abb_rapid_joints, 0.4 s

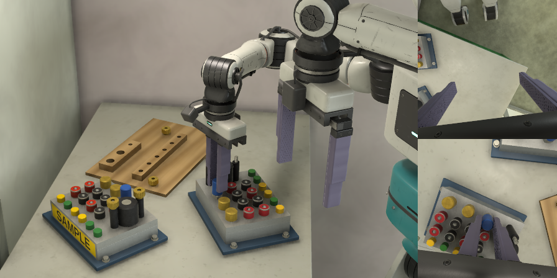R joints 77 71 -70 114 -91 99 31, 402 -342 93, 1 0 -100, 20 -98 0, 22. L joints 139 13 -111 74 -43 97 -125, 437 57 343, 0 0 -100, 0 100 0, 128. Torso joints 320. Base. Camera 946 826 894, -36 -80 -47, -91 40 1
T_ROB_R: MoveAbsJ [77.4,70.7,-69.9,114.2,-90.8,98.9,31.1], vmax, fine, tool0;
T_ROB_R: g_MoveTo 22.2;
T_ROB_L: MoveAbsJ [138.7,13.0,-110.7,74.3,-43.1,97.2,-124.6], vmax, fine, tool0;
T_ROB_L: g_MoveTo 128.0;
Set_torso [319.7];
Set_base [0.0,0.0,0.0];

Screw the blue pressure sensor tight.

T_ROB_R: MoveAbsJ [75.0,70.4,-68.4,114.0,-91.7,98.8,82.5], vmax, fine, tool0;
T_ROB_R: g_MoveTo 18.4;
T_ROB_L: MoveAbsJ [138.4,13.3,-110.9,75.4,-43.4,96.2,-124.3], vmax, fine, tool0;
Set_torso [326.1];
